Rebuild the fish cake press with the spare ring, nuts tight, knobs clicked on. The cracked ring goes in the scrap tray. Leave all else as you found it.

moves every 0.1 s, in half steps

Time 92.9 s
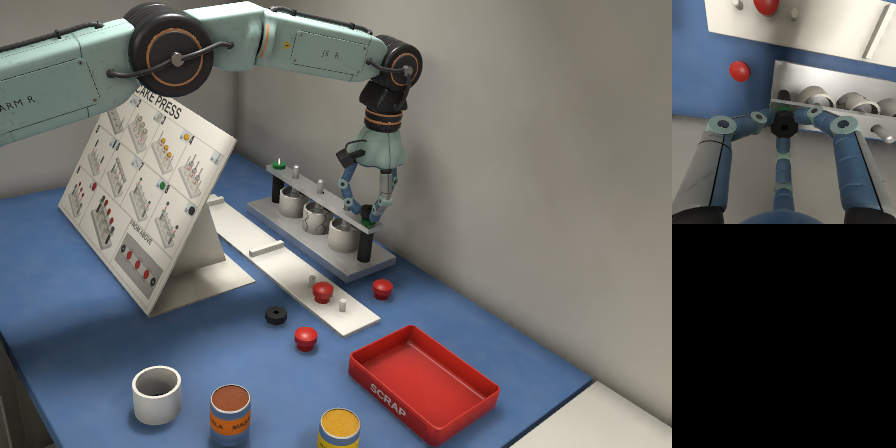C528 R527614488500600500455500589026t500480646i519510645m481510646e452545445

R499498502502390501500
R497498501501392498500
R497498503501390498500
R497498503502390501500
R497498501501388503500
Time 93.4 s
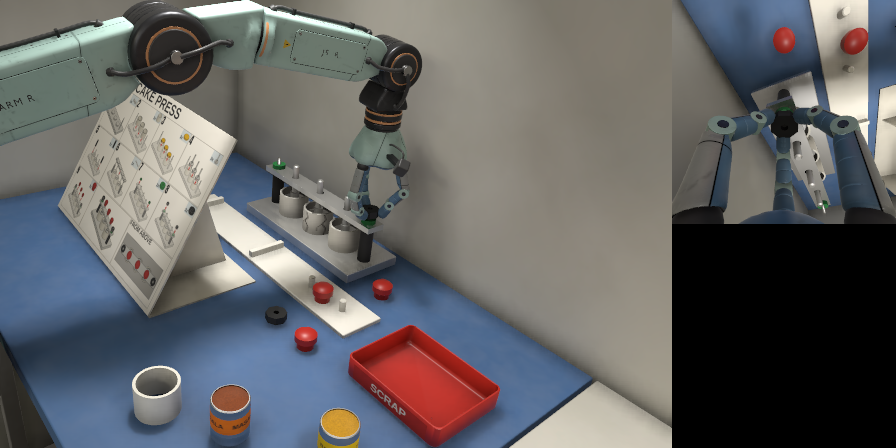C528 R528614489500600500400500505026t500480646i519510645m481510646e452544445

R497498501500398500500
R497498501500438500500
Ri477489487m526486485
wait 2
Rt500510496i488494495m514493494
R498498499500504500500t500501500i500499500m501500500
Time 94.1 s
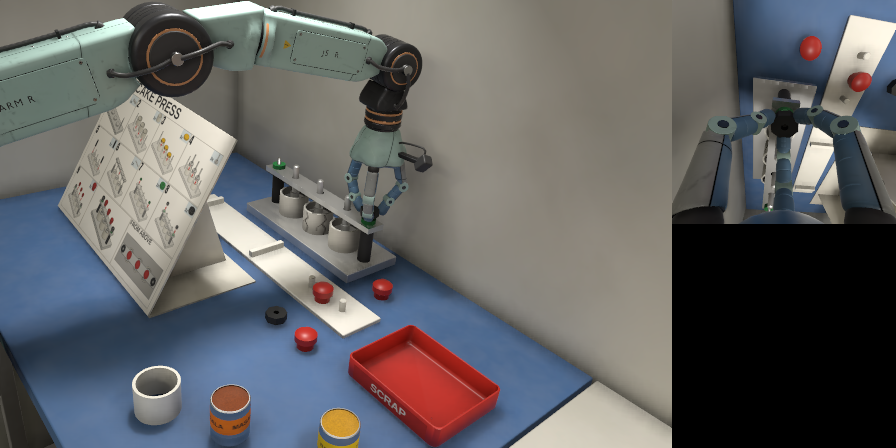C528 R528614489500600500405500468026t500480646i519510646m481510646e452544445

R498498499500512500500t500498500i502501500m498501500
R498498499499524502500t500496500i503502500m497502500
R498500499499558502500t500492499i506505499m493504499
R500500500500592500500t500491500i507506500
R500500500498608499500t500494500i504503500m495503500
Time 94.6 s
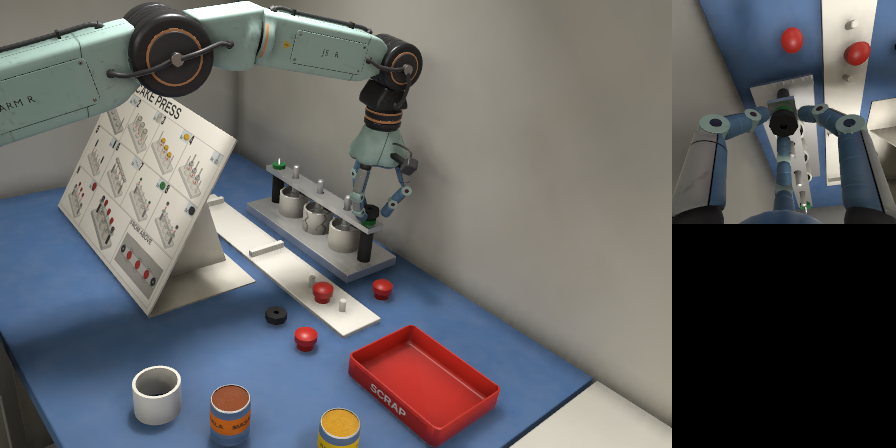C528 R527614489500600500401500511041t500471646i525514646m475514646e452544445

R500500500498608499500
R499500502498608499500
R500500500500608500500
R500502500500612500500i500500501
R500500500499608502500
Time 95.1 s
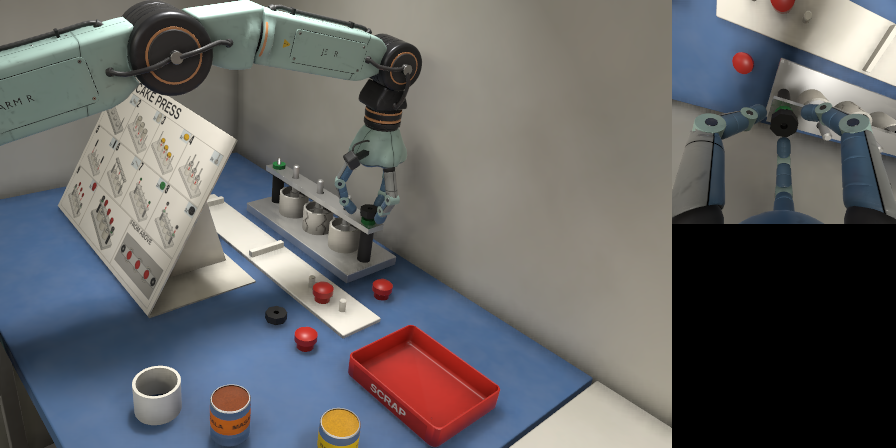C528 R527614489500600500460500592046t500469646i527515646m473515647e452544445

R500500500497606501500
R500500500498610499500
R500500500498610499500
R500500500500612500500
R500500500500608500500
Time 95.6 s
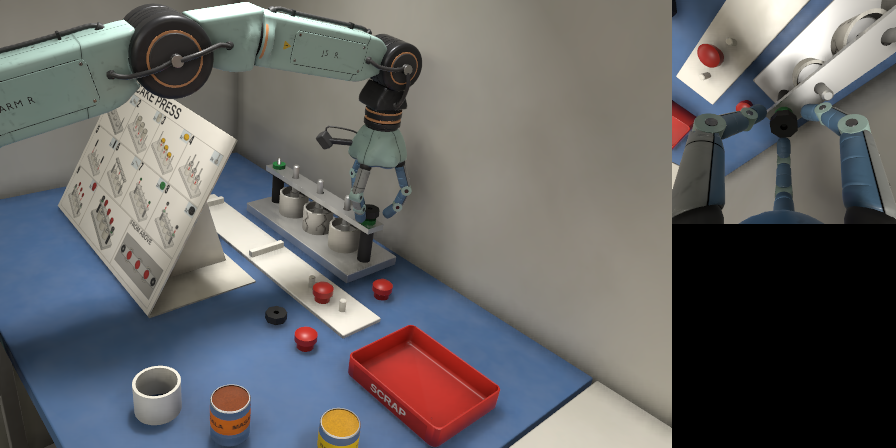C528 R527614489500600500550500587046t500469646i527515647m473515647e452545445

R500498500498610499500
R500500500498608499500
R500500500500608500500
R500500500500608500500
R500500500498602499500
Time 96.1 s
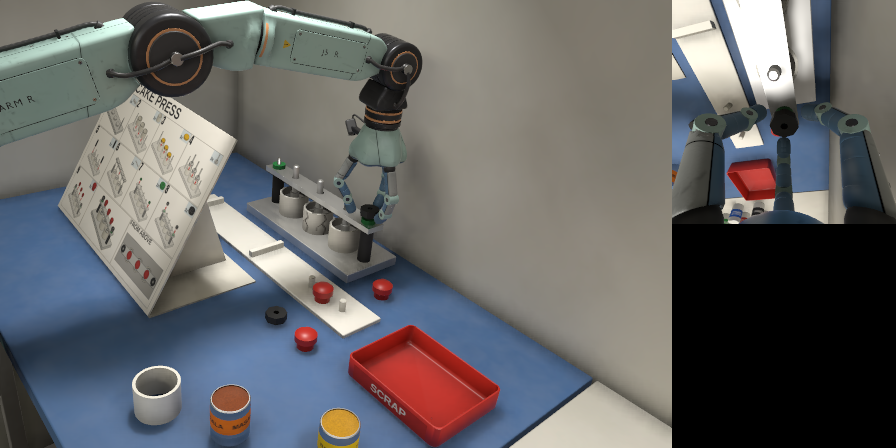C528 R527614489500600500600500491046t500469646i527515647m473515647e452545445

R500500500500564500500
R500500500500524500500
hold
hold
R500500500500498500500t500505501i494497500m505497500
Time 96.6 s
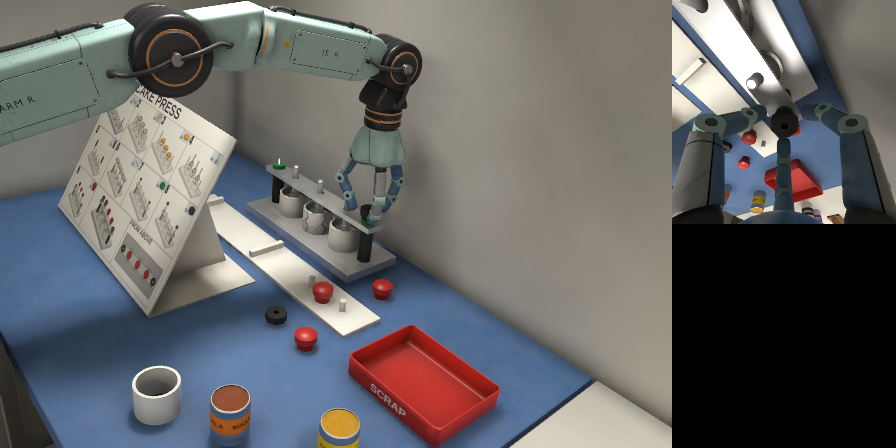C528 R527614489500600500593500462046t500469646i527515647m473515647e452545445

R500500500500494500500t500511501i489494500m511494500
R500500500500488500500t500511500
R500500500500476500500t500504498i494497498m505497498
R500500500502442501500t500509495i487492493m512493494
R500500500502410501500t500514493i482489489m518491490
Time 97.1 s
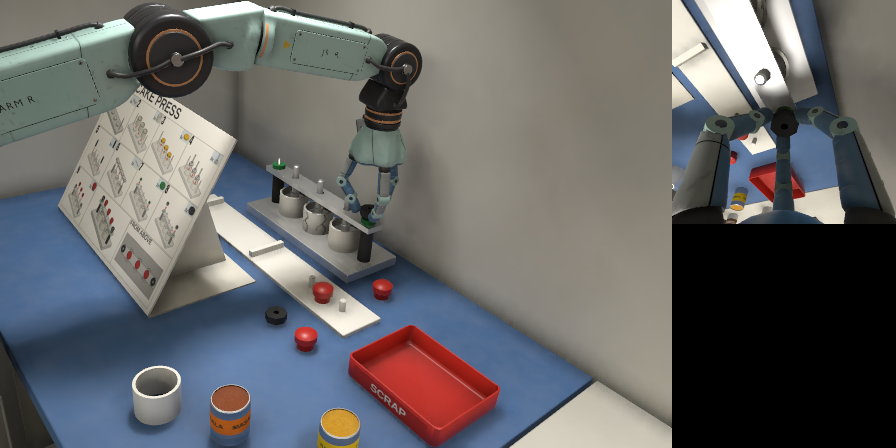C528 R527614489500600500599500486029t500477646i519512647m480510646e452545445

R500498500500394500500t500515494i482487489m520491490
R500498500501390498500t500516493i480486488m522491488
R500498500502388501500t500517492i478485486m524490487
R500498500502392501500t500518491i477484485m525490486
R499498502502392501500
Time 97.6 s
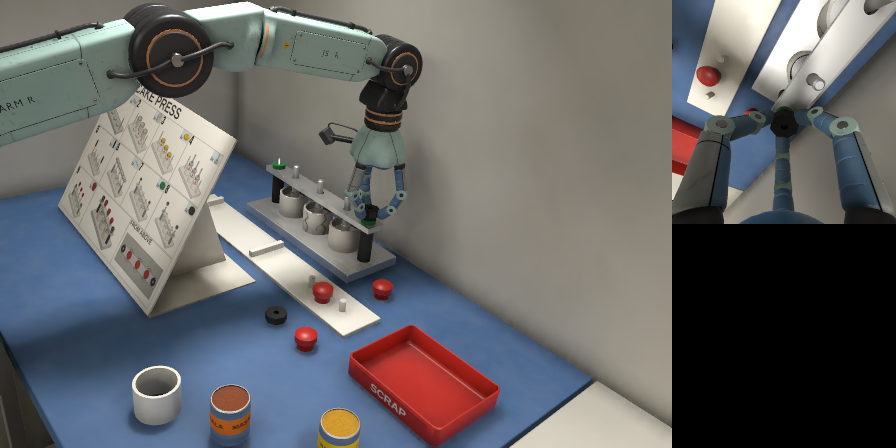C528 R527614489500600500563500578026t500479646i518511646m481509646e452544445

R499498502500392500500
R499498502500388500500
R497498501502388501500
R498498499502390501500
R498498499502392501500
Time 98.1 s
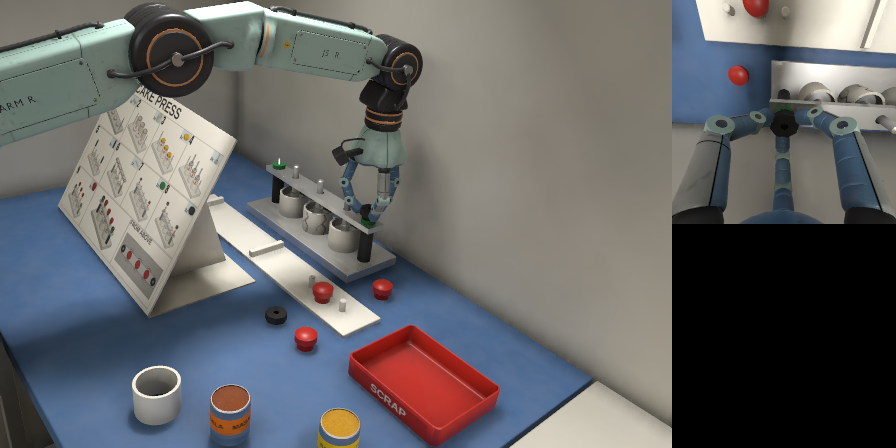C528 R527614489500600500465500594026t500479645i518511646m481509646e452545445

R497498501502388501500i477483485m525491486
R497498501500390500500
R498498499500390500500
R498498499502392501500
R498498499502390501500
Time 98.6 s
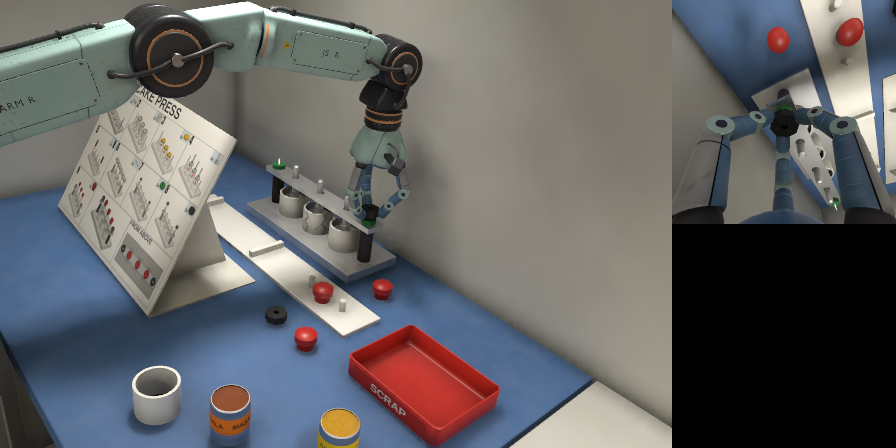C528 R527614489500600500401500516026t500479645i518511646m482509646e452545445

R498498499502398501500
R498498499500438500500m526492486
R498498499500480500500
hold
hold
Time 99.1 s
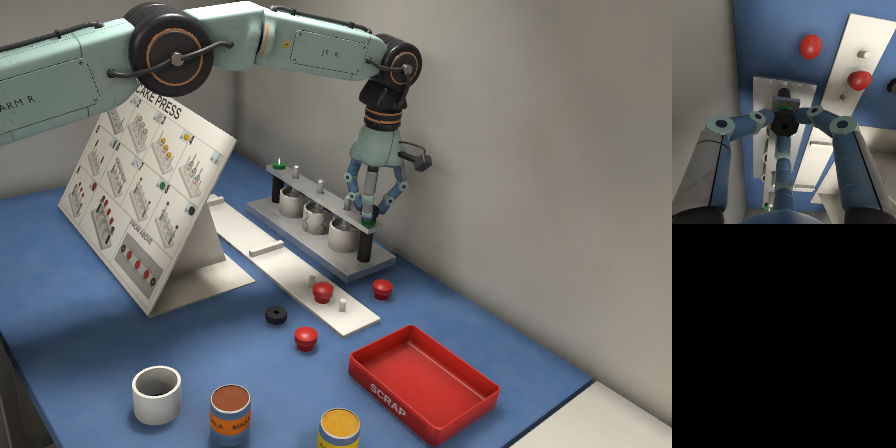C528 R527614489500600500405500468026t500479645i519511646m482509646e452545445

Rt500513494i481487489m519493490
R501498498500504500500t500505498i493495497m507498497
R501498498500512500500t500499500i501500500m499500500
R500498500500524500500t500497500i503502500m497501500
R500498500500556500500t500495500i504503500m496502500
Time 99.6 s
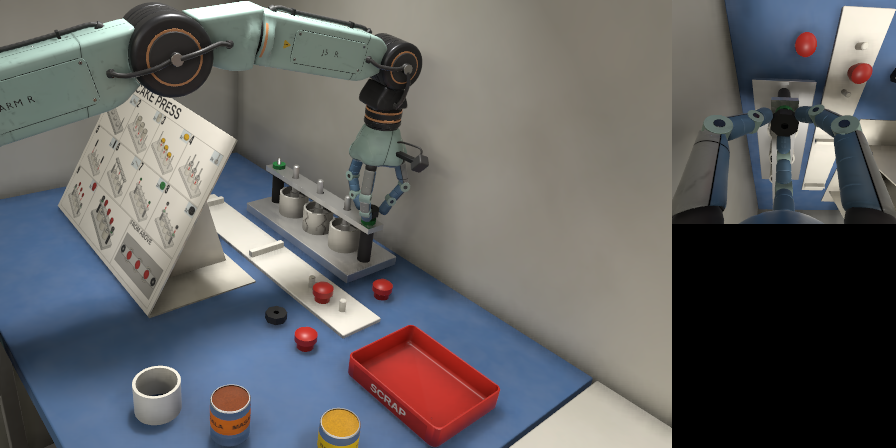C528 R527614489500600500401500483032t500476646i522511647m480511646e452545445

R500500500500592500500t500492500i507505500m492505500
R500500500498606499500
R498500499497610501500t500496501i504502500
R498500499499608502500i501501500
R500500500500608500500
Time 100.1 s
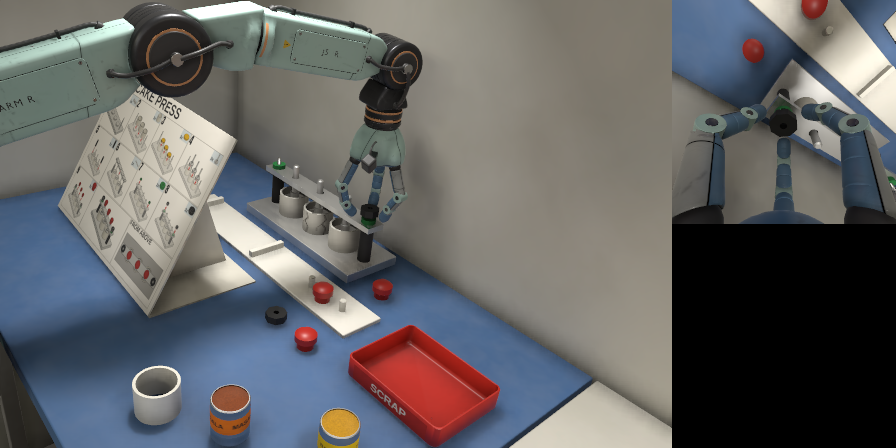C528 R527614489500600500433500574047t500469647i527516647m473516646e452545445

R500500500498608499500
R500500500498610499500m501500500
R500502500500608500500
R500500500500606500500
R500500500497610501500
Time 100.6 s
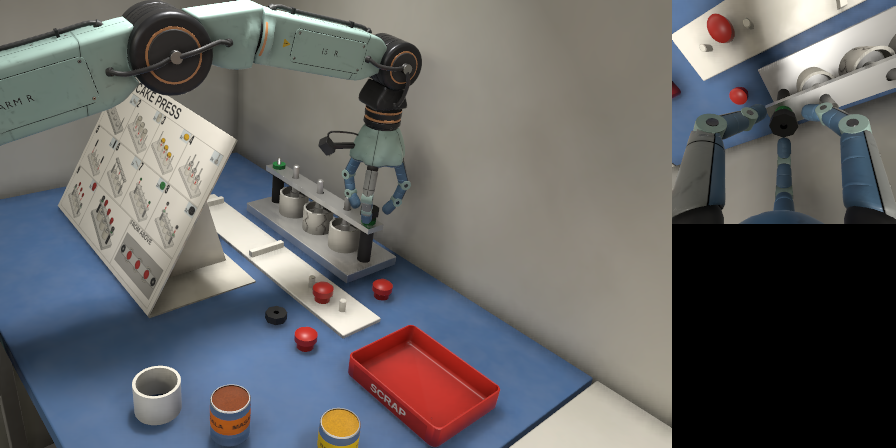C528 R527614489500600500531500595046t500469647i527516647m473516646e452544445

R500500500497608501500
R500500500500606500500
R500498500500610500500
R500500500498610499500
R502502501498610499500
